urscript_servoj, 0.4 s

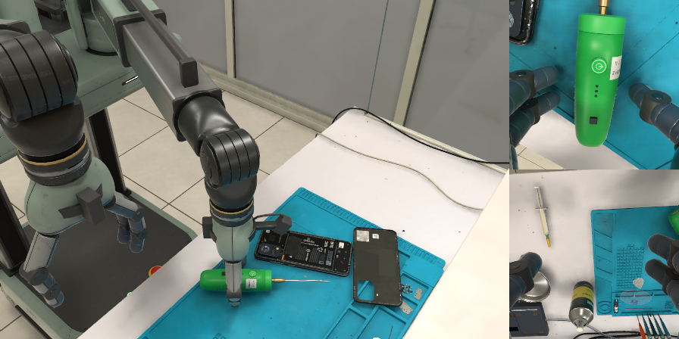R joints 12 108 175 0 -108 -102, 603 -293 204, 0 0 -100, 0 100 0, 88, tips 0 -53 146, 12 52 147, -12 52 147. L joints -25 90 241 0 -90 155, 650 -107 23, 0 0 -100, 65 -76 0, 57, tips 0 38 145, 12 -37 147, -12 -37 147. Torso joints 506. Camera 965 -452 648, -47 59 -65, 78 63 0
servoj([0.2180, 1.8828, 0.175, -0.0003, -1.8829, -1.7888]) # right
rq_move(77) # right
set_thumb([0.000, -0.053, 0.146]) # right
set_index([0.012, 0.052, 0.147]) # right
set_middle([-0.012, 0.052, 0.147]) # right
servoj([-0.4318, 1.5736, 0.241, 0.0007, -1.5755, 2.7088]) # left
rq_move(139) # left
set_thumb([0.000, 0.038, 0.145]) # left
set_index([0.012, -0.037, 0.147]) # left
set_middle([-0.012, -0.037, 0.147]) # left
set_torso([0.506])

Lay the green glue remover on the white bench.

servoj([-0.4315, 1.5709, 0.240, 0.0008, -1.5718, 2.7081]) # left
rq_move(171) # left
set_thumb([0.000, 0.026, 0.145]) # left
set_index([0.012, -0.025, 0.147]) # left
set_middle([-0.012, -0.025, 0.147]) # left
